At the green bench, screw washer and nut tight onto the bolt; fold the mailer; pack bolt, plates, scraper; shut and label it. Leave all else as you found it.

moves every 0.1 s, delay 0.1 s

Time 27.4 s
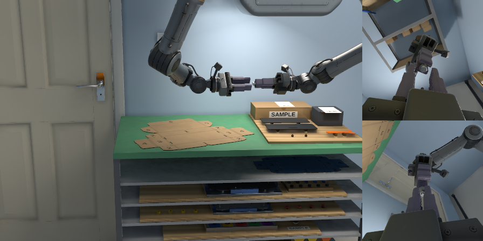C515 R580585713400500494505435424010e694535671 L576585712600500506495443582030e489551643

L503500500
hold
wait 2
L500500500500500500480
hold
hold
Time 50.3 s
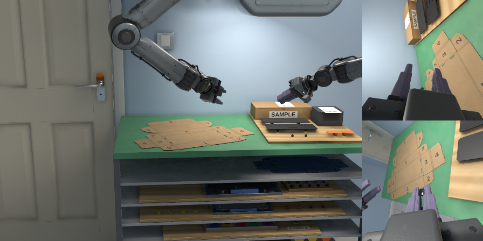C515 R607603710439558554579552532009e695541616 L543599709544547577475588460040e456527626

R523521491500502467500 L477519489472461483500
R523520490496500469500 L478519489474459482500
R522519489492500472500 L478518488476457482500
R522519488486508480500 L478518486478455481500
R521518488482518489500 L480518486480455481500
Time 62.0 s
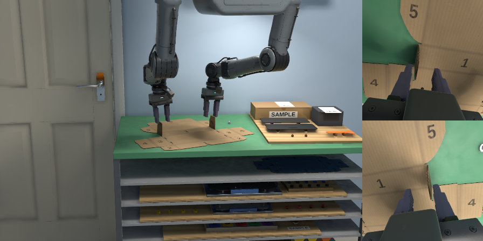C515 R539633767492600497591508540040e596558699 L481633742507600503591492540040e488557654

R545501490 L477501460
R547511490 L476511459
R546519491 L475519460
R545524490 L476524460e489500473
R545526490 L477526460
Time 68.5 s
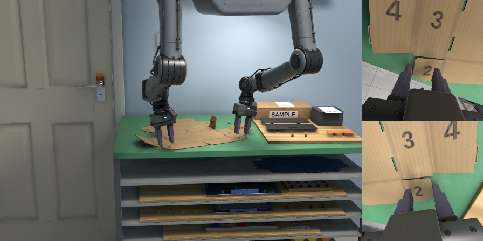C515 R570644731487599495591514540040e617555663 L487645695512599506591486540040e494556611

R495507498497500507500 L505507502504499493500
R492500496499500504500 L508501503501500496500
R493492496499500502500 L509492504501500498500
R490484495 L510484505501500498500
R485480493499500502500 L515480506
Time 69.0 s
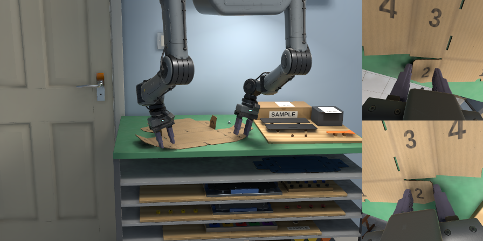C515 R569646730476597490589526539042e608555662 L488646695523597510588474539041e499556615

R479480490 L521480509
R476483489 L524483510
R474487489500500499500 L526486512500500501500
R472495489502500495500 L528495513498500504500
R472504489503500493500 L528504513497500507500
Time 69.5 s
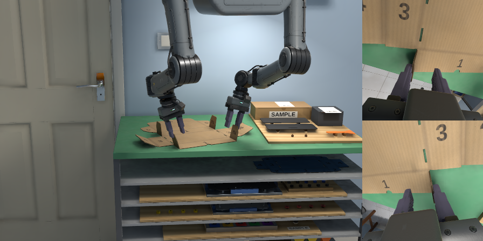C515 R557636725477597490589525539040e605554656 L500636700523597510589475539040e506555615

R474513488504500491500 L526513512496500509500
R478519489505500490500 L522519509496500510500
R485524491504500493500 L517524507497500507500
R490522494502500497500 L511523503498500504500
R499502498 L501502499
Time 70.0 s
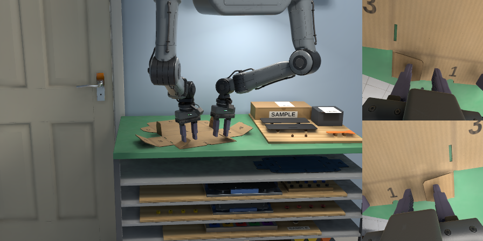C515 R545646720492600497591508540040e619557673 L512646706508600503591492540040e489558621

R508479503 L491479496
R518475507 L483475491
R524480511 L477480489
R525484512 L474484489
R523486510 L476486491
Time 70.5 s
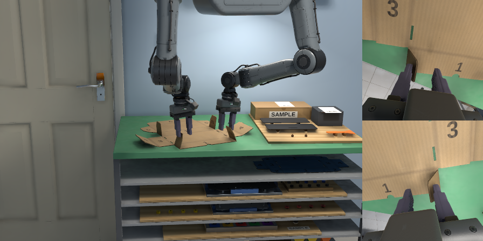C515 R553637723492600497591508540040e622556669 L504637702507600503591492540040e490557615

R516484506505500500500 L480484503498500501500
R509483503510500500500 L483483517496500502500
R505488502515500501500 L484489529495500502500
R502496499517501502500e553486551 L483498534493500503500
R502504498519501505500e536487547 L481504536492501502500
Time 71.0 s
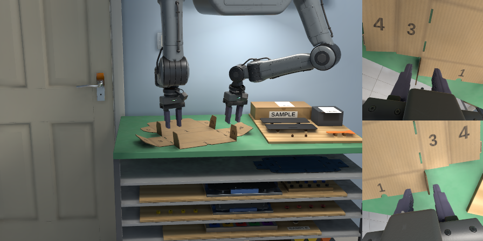C515 R559630726491599514591502541040e638552673 L494630709505600497591497541040e496558620

R500510500522500509500e519492533 L481508537490500498500
R501513501524500510500 L483511537489500495500
R500513503525501511500 L484512539489500495500
R498513503525501511500 L483512538489500496500
R498511502522500510500 L485511533490500496500
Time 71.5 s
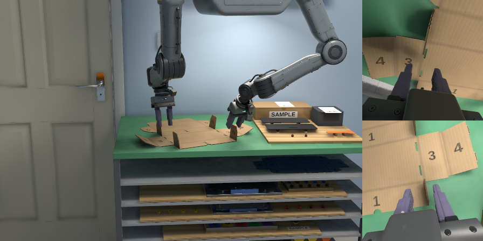C515 R559635726476581554592500540040e647549687 L484636730510597477591500540040e493558654

R499509501519500508500 L487510529491500496500
R499506501514500506500 L491507521494500497500
L495502509497500499500
R500501499501500501500
hold
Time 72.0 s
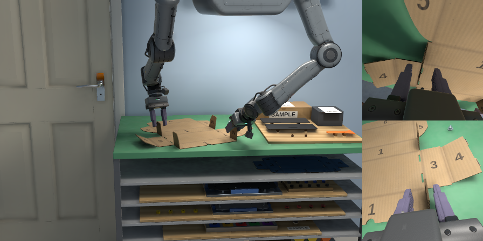C515 R559639727468562572591500540040e641552681 L480639741515593465592500540040e484547681

hold
hold
hold
L499501499
hold
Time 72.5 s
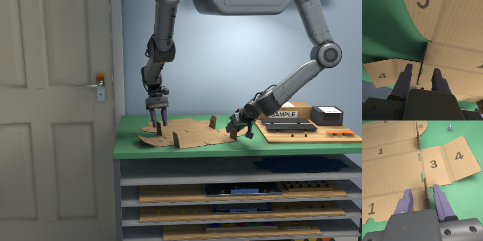C515 R559639727468562572592500540040e640552681 L480639741515593466592500540040e484547681

hold
hold
R501507503 L501507501
R501513505500499500500 L501513502500499500500
R500509504 L500509503
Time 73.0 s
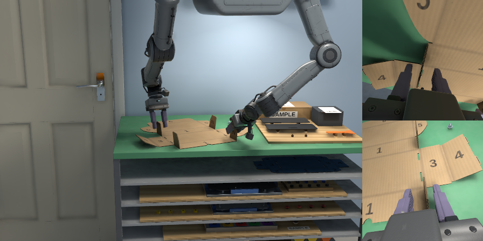C515 R559641727468562572591500541040e640552681 L480641741515593466591500540040e484546682

hold
R501501499
hold
hold
hold
R500500500500500500460 L500500499500500500460
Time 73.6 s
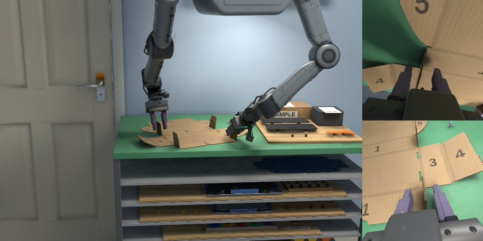C515 R559642728468562572591500541040e639552681 L480643741515593466591500541040e483544685

hold
hold
hold
hold
hold
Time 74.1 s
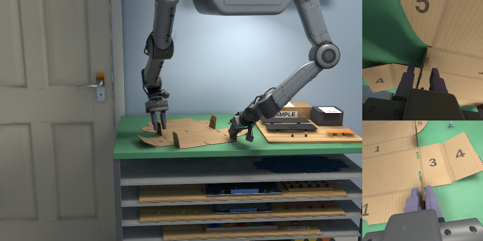C515 R559642728468562572591500541008e639552681 L480643741515593466591500541024e483544685

hold
hold
R499500501495500497500 L500501500503500501500
R498499504486500493500 L500500499509500504500
R497499505479500491500e513494521 L501500497513500506500
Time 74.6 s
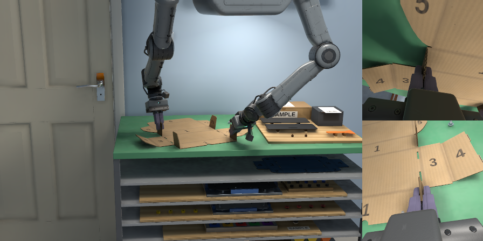C515 R559642728469564570591500541007e640552682 L480643741515593467591500541006e483545683

R497499506477500490500 L502500495515500507500e511523452
R496499507476500490500 L502501495515500507500e508519455
R496499507476500490500 L503502495515500506500e502514459
R495499508477500490500 L503502494514500506500e497511461
R495499509477501490500 L503502494514501506500
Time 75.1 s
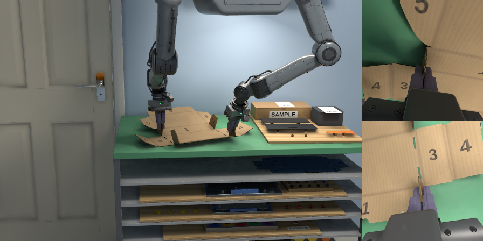C515 R558641732484592537591500541007e644550691 L480641740503600493591500541006e487556659

R495500509477501490500 L503503494514501506500
R496501508477502490500 L503503493514501506500
R496503507477502490500 L504503493514502506500
R496504507478502490500 L504504493514502506500
R496505506478501490500 L504504493514501506500
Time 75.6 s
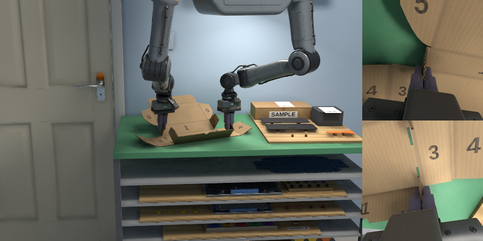C515 R556641736503600494591500542007e616559681 L481641738490598520591500542006e480558641

R496507506478501490500 L504505493513501506500
R496508505478501490500 L505505493513501506500
R496509505478501490500 L505506493513501505500
R497508503484501493500 L504505494509502504500
R498506500494501497500 L503505495503501502500
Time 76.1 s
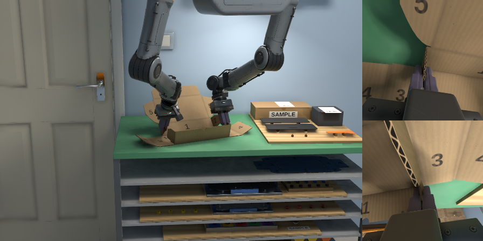C515 R554642740522584451591500542007e588556701 L482641736479586546591500542006e472556631

R499504498
hold
hold
R499504497500501500532
hold
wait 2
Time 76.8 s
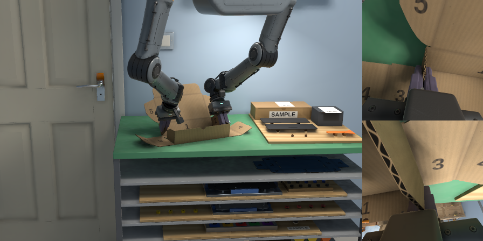C515 R554643741524581446591500541007e586555707 L482641735477584549591500542006e472556630

hold
hold
hold
hold
R500499502502500501500
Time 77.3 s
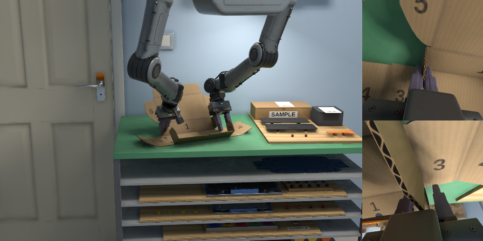C515 R554643741524582447591500541039e586555706 L482641735477584549591500542006e472556630

R497493512508500504500
R494489520513500506500
R492490523515500507500
R490493523513500506500
R489496525510500504500
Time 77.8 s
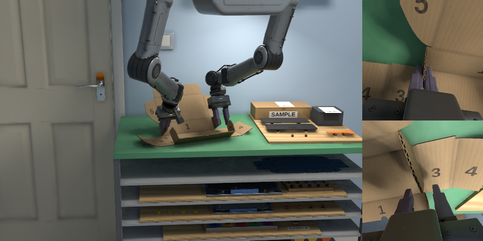C515 R551639750516592465591500541039e590557701 L483641735478584549591500542006e472556630

R487500526506500503500
R486506526
R488507520
R495503510
hold
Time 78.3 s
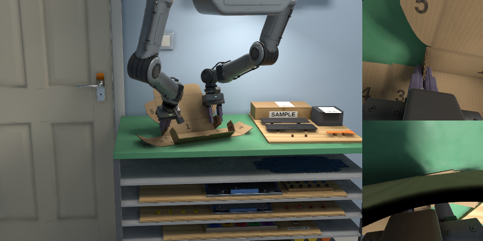C515 R544640762513595472591500541039e587554712 L483641735478585549591500541006e472556630

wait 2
R500500499
hold
R500501498
R501501498
hold
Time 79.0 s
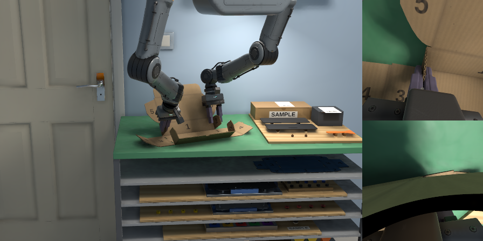C515 R544640762512595472591500541039e587554712 L483641735478584549591500541006e472556630

hold
R501500500500500500462
hold
hold
hold
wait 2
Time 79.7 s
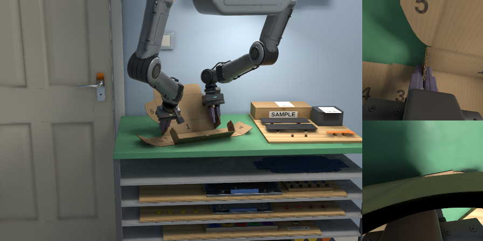C515 R544640762512595472591500541010e587554712 L483641735478584549591500541006e472556630

hold
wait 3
L500505498499501500540
L500505498499501500540
L500505498499501500540
L500505498499500500540
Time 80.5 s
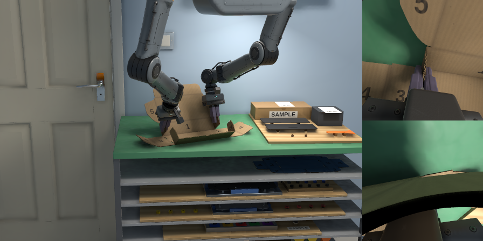C515 R544640762513595472591500541007e587554712 L483641735478584549591500541006e472556630

L500504499500500500540
hold
hold
hold
R501503499507500503500 L502490495495504500500
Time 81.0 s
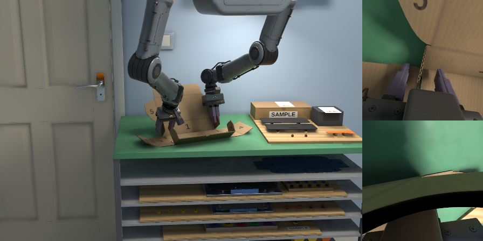C515 R544640762513595471591500541007e587553712 L483642734478585549591500541050e472556630

R503506496518500508500 L506473485487512501500
R504508492525500511500 L508467479483519502500
R505509490527500512500 L508476481483523502500
R504510490527500513500 L507484485486526502500
R503511491526500513500 L507489486489529502500
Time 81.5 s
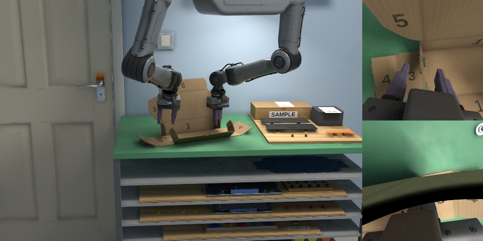C515 R545642760497600509591499540007e607559699 L486630727488594532599509510050e467555626

R503509491519499510500 L507493483490531502500
R502506494509499504500 L508495481491531502500
L508497482491531502500
L506499483491531502500
L506500484491530502500
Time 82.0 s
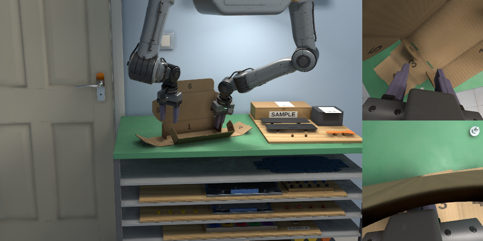C515 R546644758486593532591500541007e626556699 L490626717498598519587511452050e472555622

L506501484491530502500
L505501485491531502500
L504500485490531502500
L504500488492524502500
L502500495497511501500
